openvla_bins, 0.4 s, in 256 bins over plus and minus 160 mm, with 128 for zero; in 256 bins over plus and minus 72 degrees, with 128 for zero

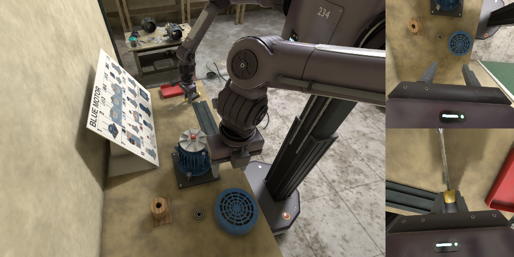R -27 -168 1180, 3 68 73, -57 -59 57, 26. L 89 98 494, 3 66 75, 97 -19 13, 60. Base. Camera 821, -3 -66 -75

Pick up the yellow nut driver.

142 149 46 115 162 154 0 128 128 128 128 128 128 139 128 128 128
